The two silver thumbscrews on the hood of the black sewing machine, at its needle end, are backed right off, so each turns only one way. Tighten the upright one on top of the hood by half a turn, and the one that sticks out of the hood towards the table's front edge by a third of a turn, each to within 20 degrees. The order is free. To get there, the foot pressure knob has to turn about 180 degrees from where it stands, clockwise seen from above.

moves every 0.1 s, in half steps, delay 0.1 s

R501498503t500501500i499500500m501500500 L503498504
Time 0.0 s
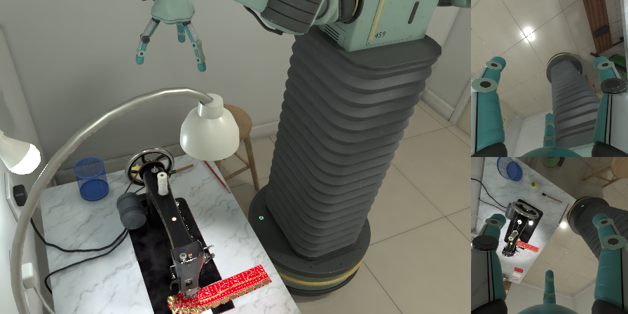C543 R473621469500600500591500541142t500418647i571541647m429541647e530570431 L651617425500600500409500459142t500582647i571459647m429459647e698576476

R500500496499496502500t500509500i492496500m508496500
R500504484497492501500t500512500i490494500m510494500
R501510466494484503500t500511500i491494500m509494500
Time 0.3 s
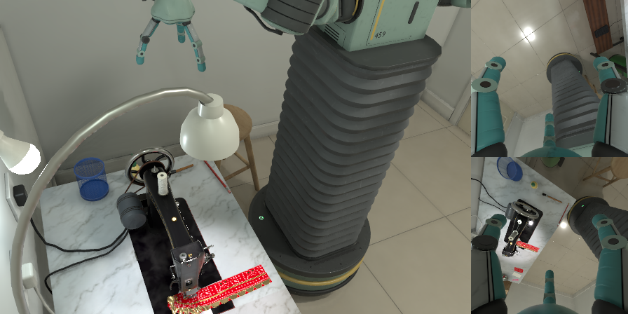C543 R473622468500600500591500542136t500424647i566538647m434538647e530571430 L651617425500600500409500459142t500582647i571459647m429459647e698576476

R501518445491476504500t500508499i491495499m509495499
R500526427489466508500t500506500i491495500m509495500
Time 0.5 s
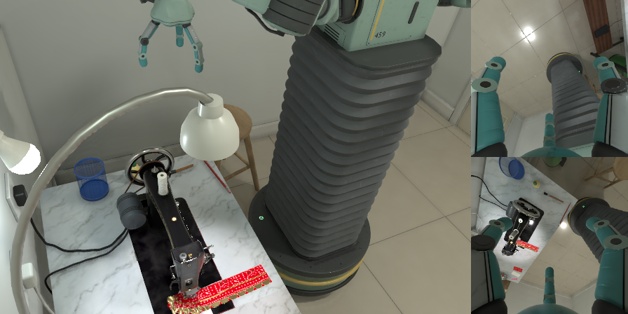C543 R473623466499600498589501545122t500431647i560535647m440535647e532571430 L651617425500600500409500459142t500582647i571459647m429459647e698576476

R499534412489460508500t500505500i491495500m509495500
R499536403488454509500t500506500i490494500m510494500
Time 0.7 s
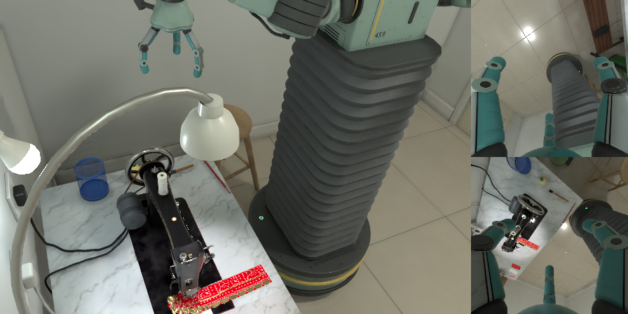C543 R473625459498600495584504553111t500435647i554531647m446531647e535573428 L651617425500600500409500459142t500582647i571459647m429459647e698576476

R500540402488454509500t500507500i490494500m510494500
R501540400487452511500t500508500i490494500m510494500
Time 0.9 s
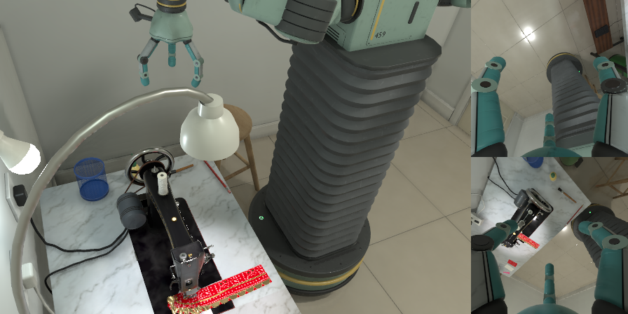C543 R472628451496600492577508563100t500438647i549528647m452528647e538575427 L651617425500600500409500459142t500582647i571459647m429459647e698576476

R502542402489452512500t500508500i490494500m510494500e535546478
R502542402490452510500t500508500i490494500m510494500
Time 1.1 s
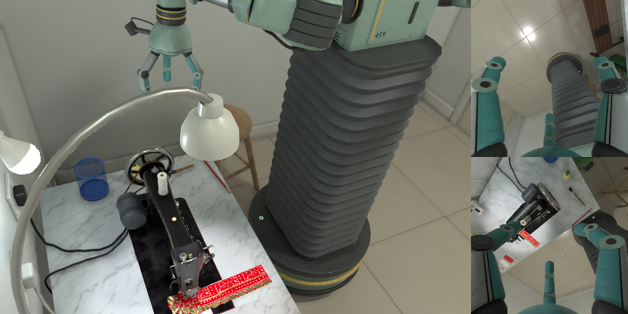C543 R472632443495599488568512572088t500443647i543525647m457525647e541577425 L651617425500600500409500459142t500582647i571459647m429459647e698576476

R504544403490450510500t500508500i490494500m510494500
R504546403491450508500t500508500i494497500m506497500
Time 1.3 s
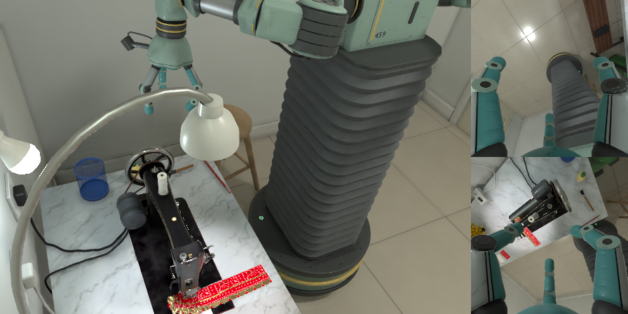C543 R472635435494599485557516581075t500448647i537521647m463521647e543581424 L651617425500600500409500459142t500582647i571459647m429459647e698576476

R506548404491450508500t500511500i495497500m505497500
R506550404491452508500t500512500i496498500m504498500
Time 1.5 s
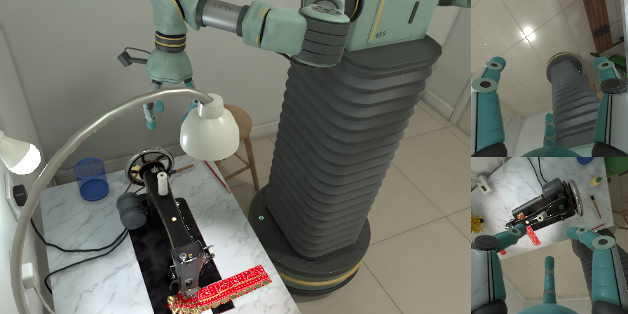C543 R473639427494598482545519587066t500453647i533519647m467519647e545583423 L651617425500600500409500459142t500582647i571459647m429459647e698576476

R507552405492452507500t500505500i498499500m502499500
R510554405493450505500t500508498i487492496m513492496
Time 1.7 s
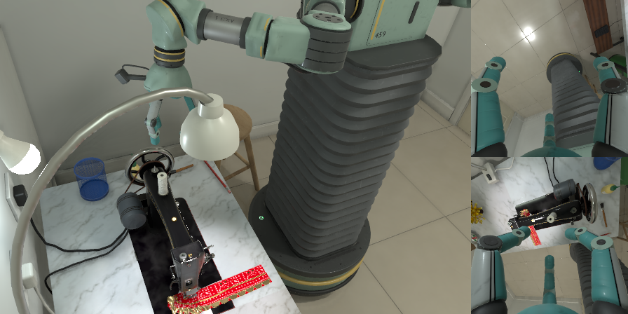C543 R473645417495597478529522593056t500462647i530518647m470518647e546587422 L651617425500600500409500459142t500582647i571459647m429459647e698576476

R512556406494450503500t500504500i499499500m501499500
R514558407494450503500t500509498i490494497m510494497
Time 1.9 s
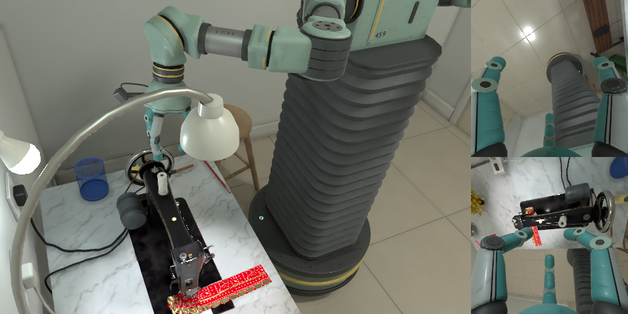C543 R474649409497597476516524596044t500465646i524514645m476514645e546590422 L651617425500600500409500459142t500582647i571459647m429459647e698576476

R515562408495450502500t500501501i505503502m495503502
R519564410497452501500i504503501
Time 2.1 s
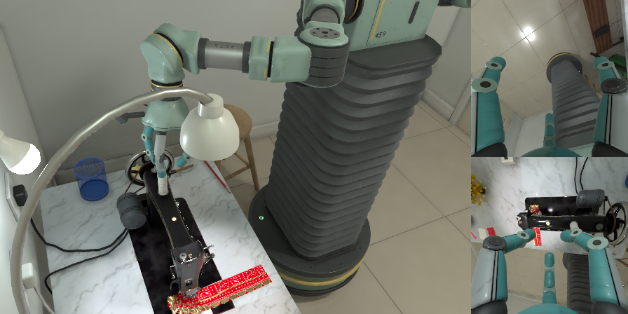C543 R475653403499597475506525597041t500468646i523513645m477513645e545593421 L651617425500600500409500459142t500582647i571459647m429459647e698576476

R521568411498452499500m494504501
R524568413499452497500m497502500
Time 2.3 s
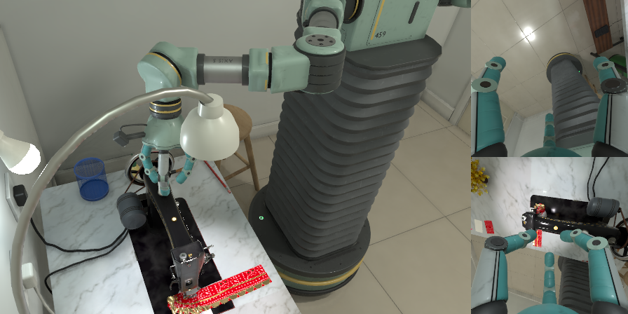C543 R476659395503597475492525596048t500467647i527516646m473516647e544597421 L651617425500600500409500459142t500582647i571459647m429459647e698576476

R529570415501450498500
R531564421503452499500i501500500
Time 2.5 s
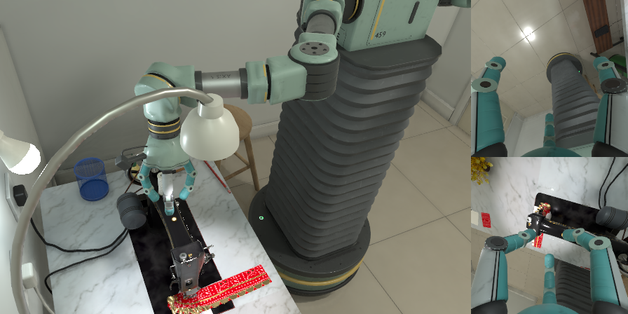C543 R478664388507597476480525595051t500466647i529517647m471517646e541601422 L651617425500600500409500459142t500582647i571459647m429459647e698576476

R529558432504458500500
R526546446505464503500
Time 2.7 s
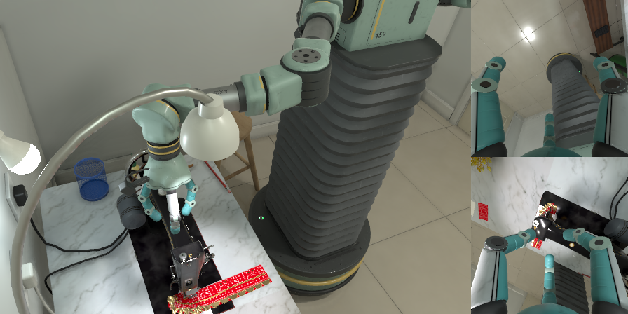C543 R481671380511597479465524591051t500466647i529517647m471517646e539605422 L651617425500600500409500459142t500582647i571459647m429459647e698576476

R523534460505472503500
R517522473503480504500
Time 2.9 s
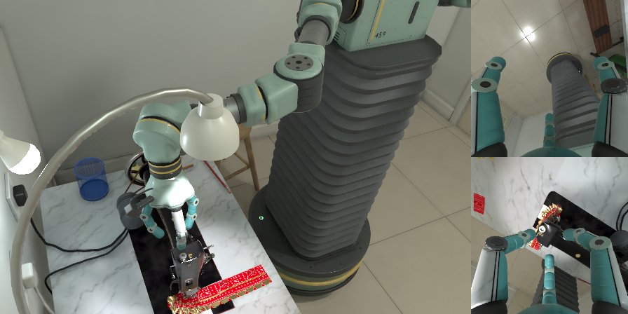C543 R483674377512598481458522588051t500466647i529517647m471517646e537608423 L651617425500600500409500459142t500582647i571459647m429459647e698576476

R512512484503486504500
R507506492
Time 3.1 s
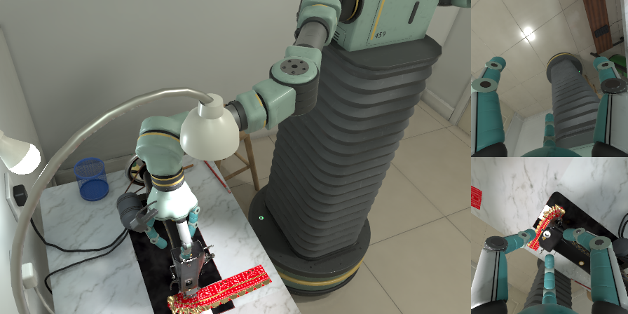C543 R484676375512598483453521586051t500466647i529517647m471517646e536609424 L651617425500600500409500459142t500582647i571459647m429459647e698576476

hold
R503498502500498500500
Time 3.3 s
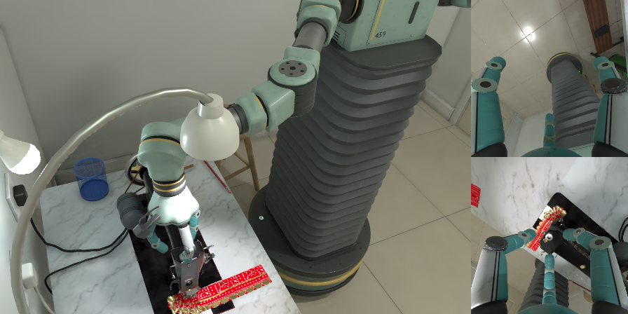C543 R485677374511598484451520585051t500466647i529517647m471517646e535609424 L651617425500600500409500459142t500582647i571459647m429459647e698576476

R503496502
hold
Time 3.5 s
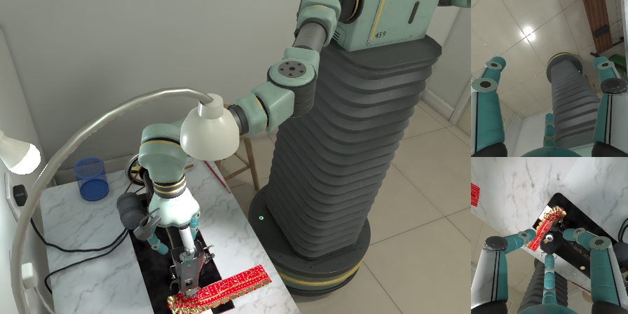C543 R485677374512598484451520585051t500466647i529517647m471517646e535609424 L651617425500600500409500459142t500582647i571459647m429459647e698576476

hold
hold
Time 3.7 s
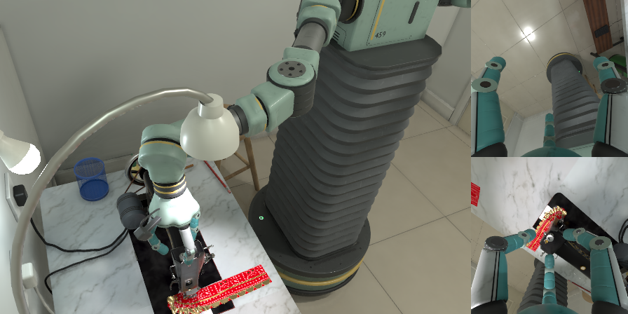C543 R485677373512598484450520585051t500466647i529517647m471517646e535609424 L651617425500600500409500459142t500582647i571459647m429459647e698576476

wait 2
R502494505
R502492508
hold
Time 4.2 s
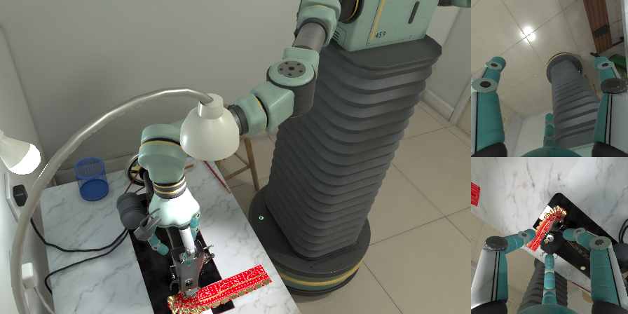C543 R485677374512598484450520585051t500466647i529517647m471517646e535609424 L651617425500600500409500459142t500582647i571459647m429459647e698576476

R503492506
hold
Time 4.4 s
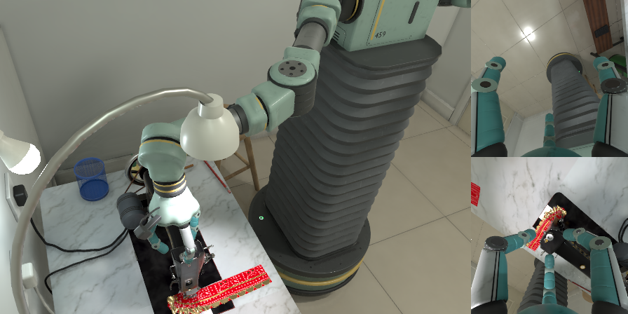C543 R485677374512598484450520585051t500466647i529517647m471517646e536609424 L651617425500600500409500459142t500582647i571459647m429459647e698576476

hold
hold
R503500504503500504500t500505500i496498500m503498500
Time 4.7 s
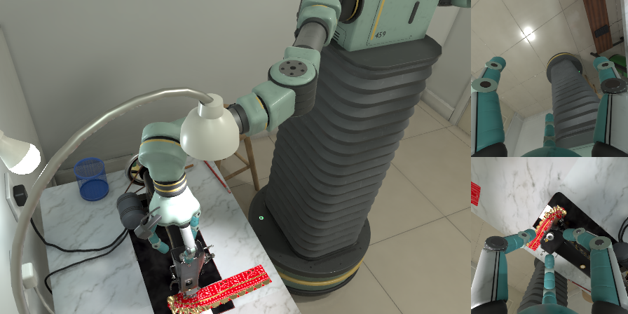C543 R485677374512598484450520585051t500466647i529517647m471517646e536609424 L651617425500600500409500459142t500582647i571459647m429459647e698576476

R505504503508500507500t500512500i490494500m510494500
R507510499515500511500t500507498i491495497m509495497
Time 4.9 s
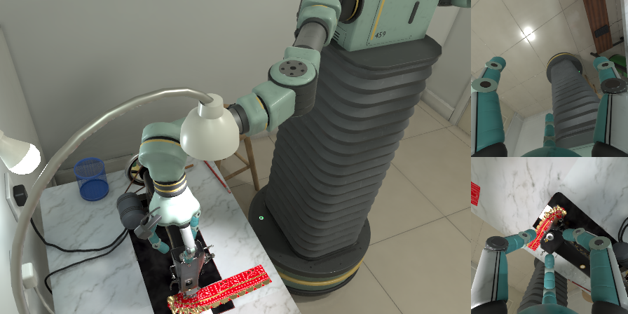C543 R485677374510599486450517585038t500474647i524514647m476514647e536609424 L651617425500600500409500459142t500582647i571459647m429459647e698576476

R507514499520500514500t500502500i498499500m502499500
R505514498520500514500t500501500i498499500m502499500
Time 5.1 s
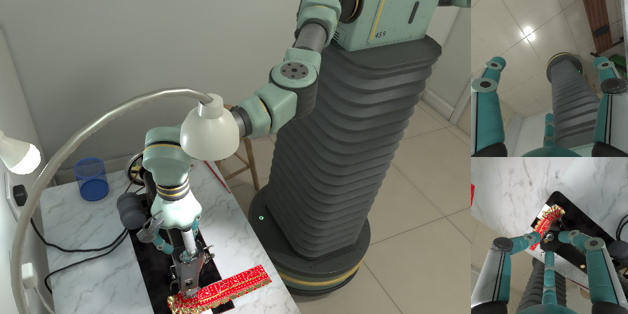C543 R485678373507599490450512586033t500475646i521512645m479512645e536611424 L651617425500600500409500459142t500582647i571459647m429459647e698576476

R504512500517500514500t500513496i487492495m513492495
R503508502513500510500t500502501i499499501m501499501
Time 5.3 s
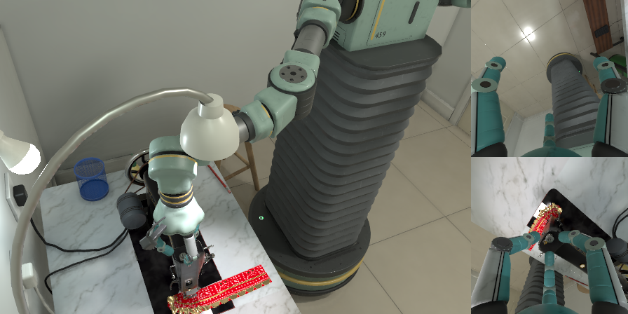C543 R485680373504600496449506586028t500478646i519511645m481511645e535612424 L651617425500600500409500459142t500582647i571459647m429459647e698576476

R504504505509500508500t500505499i494497498m506497498
Rt500512495i485492492m514492492
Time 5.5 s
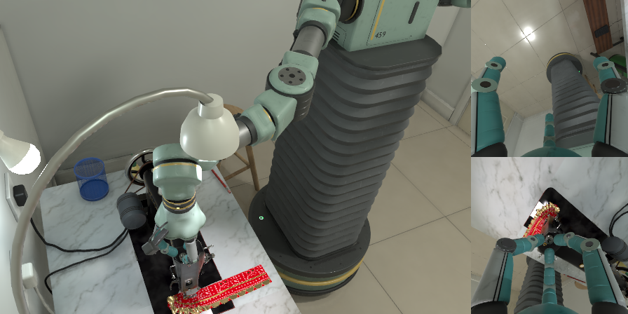C543 R486681373501600499449502586023t500480646i517509645m483510645e534613425 L651617425500600500409500459142t500582647i571459647m429459647e698576476

Rt500498501i502502502m498501502
hold
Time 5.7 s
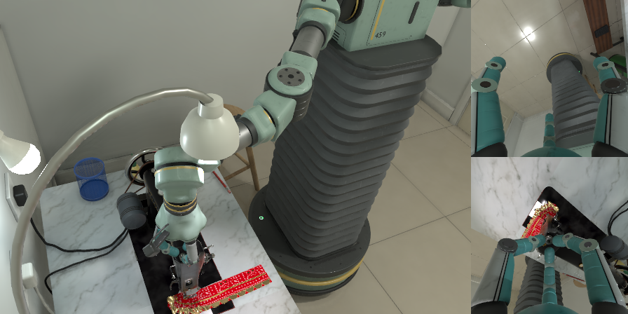C543 R486681373500600500449500586011t500485644i511506643m489506643e534614425 L651617425500600500409500459142t500582647i571459647m429459647e698576476

hold
Rt500502501i500499502m500500502
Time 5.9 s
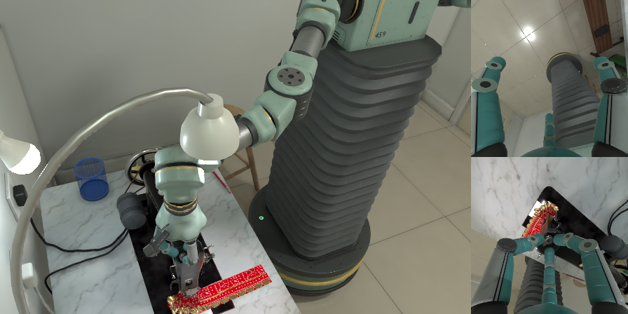C543 R486681373500600500449500586024t500479646i517510646m483510646e534614425 L651617425500600500409500459142t500582647i571459647m429459647e698576476

R502496505m504498500
Rt500505500i495497500
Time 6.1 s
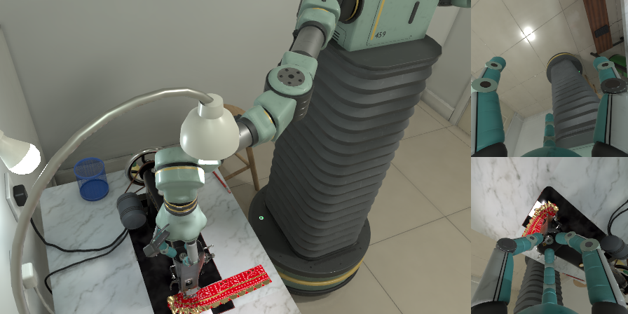C543 R486681373500600500449500586020t500482647i516509647m484509647e534614425 L651617425500600500409500459142t500582647i571459647m429459647e698576476

Rt500505500i495497500m505497500
Rt500501500i498499499m501500500
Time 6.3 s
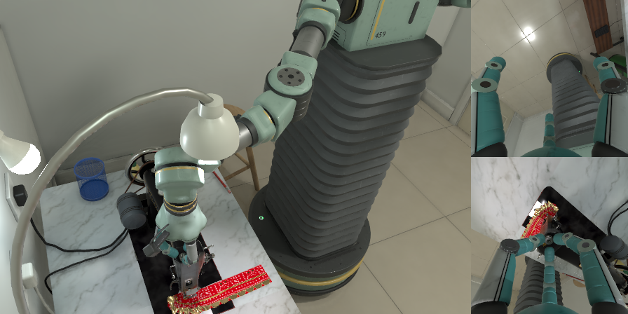C543 R486681373500600500449500586014t500484647i513507647m487508647e534614425 L651617425500600500409500459142t500582647i571459647m429459647e698576476

Rt500504498i494497497m506497497
R502498505t500502500i498499500m502499500
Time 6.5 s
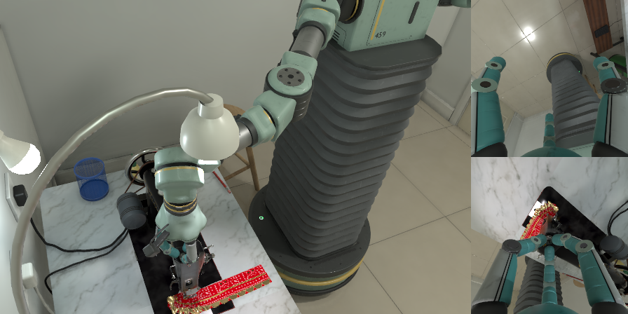C543 R486681373500600500449500586011t500486646i511506646m488507646e534614425 L651617425500600500409500459142t500582647i571459647m429459647e698576476

R502502505t500505498i494497497m506497497
R502506505t500508497i490494495m510494495
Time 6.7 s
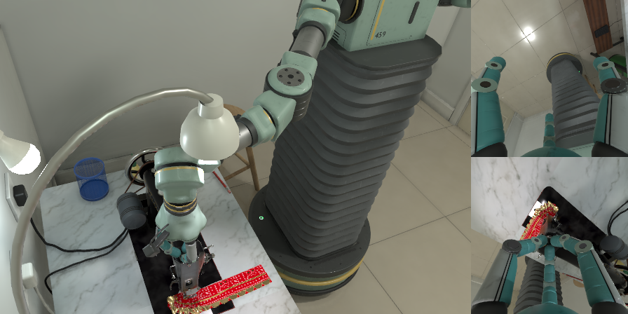C543 R485681373500600500449500586006t500488646i509505646m491506646e534614425 L651617425500600500409500459142t500582647i571459647m429459647e698576476

R503508506t500499501i501501501m499501501
R504510505t500500501i498499499m503498499
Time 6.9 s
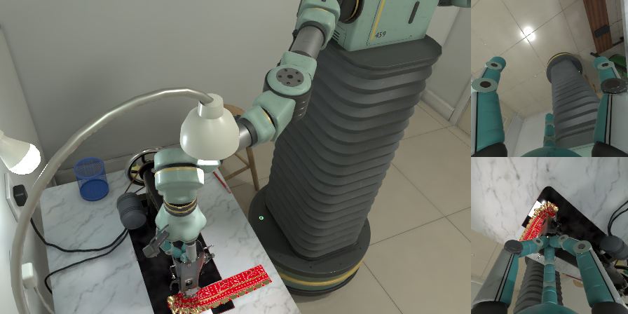C543 R485681373500600500449500586002t500491645i507504645m491505645e533614425 L651617426500600500409500459142t500582647i571459647m429459647e698576476

R503508504t500503498i493497496m507496496
R503508504t500507496i489494493m511494493 L499498502
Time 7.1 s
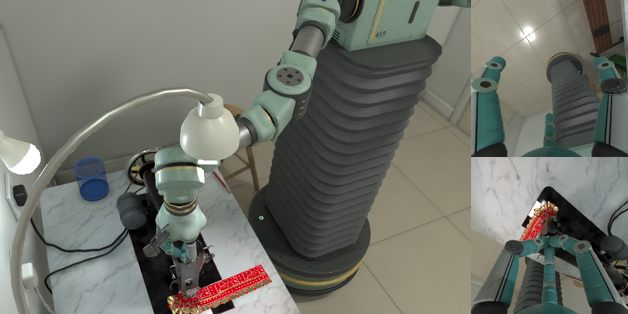C543 R485681373500600500449500586002t500491645i508504645m492505645e533614425 L651617426500600500409500459142t500582647i571459647m429459647e698576476

Rt500508496i487493492m513493492
R503506504
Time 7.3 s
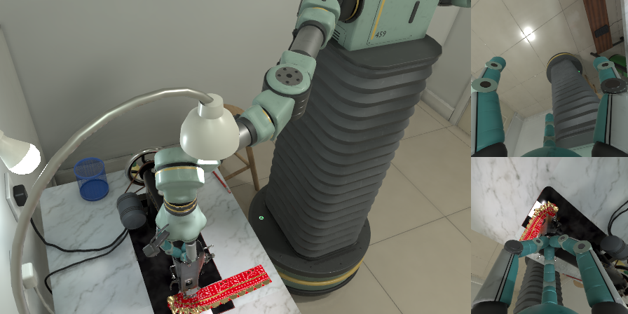C543 R485681373500600500449500586002t500491645i508504645m492505645e533614425 L651617426500600500409500459142t500582647i571459647m429459647e698576475

Rt500509496
R503506504500502500500
R503506504500510500500
R503506504500524500500
